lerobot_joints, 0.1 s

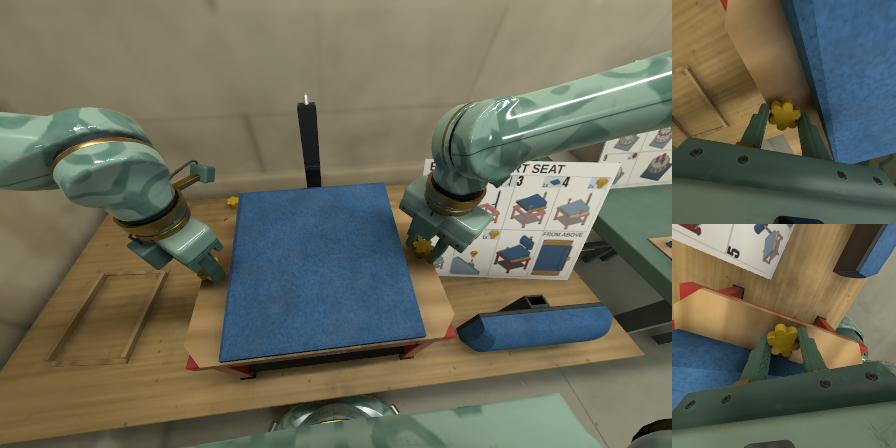R joints 135 44 -124 133 125 -81 159, 376 -185 225, 0 -1 -100, -84 -55 1, 35. L joints 134 45 -122 133 -101 82 -161, 375 185 228, -1 0 -100, -59 -80 0, 38. Torso joints 259. Base. Camera 175 -8 567, 62 -7 -78, -11 -99 0
{"right_j1.pos": 134.8, "right_j2.pos": 44.0, "right_j3.pos": -124.3, "right_j4.pos": 132.8, "right_j5.pos": 125.1, "right_j6.pos": -80.5, "right_j7.pos": 158.7, "right_grip.pos": 32, "left_j1.pos": 133.7, "left_j2.pos": 45.3, "left_j3.pos": -122.4, "left_j4.pos": 132.9, "left_j5.pos": -101.5, "left_j6.pos": 82.4, "left_j7.pos": -161.3, "left_grip.pos": 35, "t1.pos": 259.2, "forward.pos": 0.0, "left.pos": 0.0, "turn_left.pos": 0.0}

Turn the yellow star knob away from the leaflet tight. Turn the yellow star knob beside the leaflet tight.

{"right_j1.pos": 134.8, "right_j2.pos": 44.1, "right_j3.pos": -124.4, "right_j4.pos": 132.8, "right_j5.pos": 125.0, "right_j6.pos": -80.5, "right_j7.pos": 158.7, "right_grip.pos": 42, "left_j1.pos": 133.6, "left_j2.pos": 45.2, "left_j3.pos": -122.4, "left_j4.pos": 132.8, "left_j5.pos": -101.5, "left_j6.pos": 82.4, "left_j7.pos": -161.2, "left_grip.pos": 46, "t1.pos": 259.2, "forward.pos": -0.2, "left.pos": 0.0, "turn_left.pos": 0.0}
